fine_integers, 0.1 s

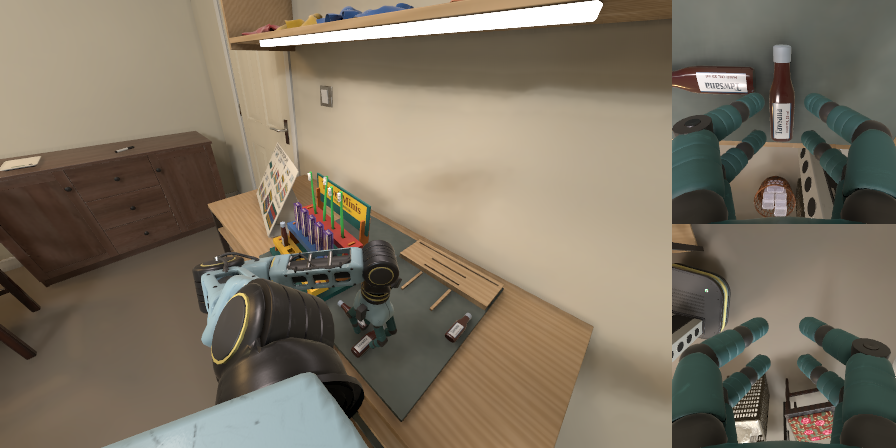R 364 -527 271, 1 -2 -100, 28 -96 2, 24, tips 19 -20 131, 19 20 131, -19 20 131, -19 -20 131. L 272 372 65, 0 0 -100, 38 -92 0, 31, tips 19 24 131, 19 -24 131, -19 -24 131, -19 24 131. Base. Head 70 34. Camera 81 83 603, 28 78 -56, 94 -34 0
36383,-52694,27141,30935,4341,158,2392,1871,-1998,13066,1857,2014,13116,-1857,1991,13093,-1857,-2029,13056,27201,37206,6480,30782,6147,-20,3135,1874,2392,13148,1857,-2363,13126,-1857,-2388,13122,-1857,2393,13120,0,0,0,12246,5949

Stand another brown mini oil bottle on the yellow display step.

36396,-52692,27133,30928,4340,147,2412,1872,-2001,13063,1857,2024,13111,-1857,1992,13087,-1857,-2088,13057,27650,36724,4858,30778,6138,-22,3684,1874,2669,13148,1857,-2640,13126,-1857,-2673,13122,-1857,2678,13120,0,0,3,12241,5949
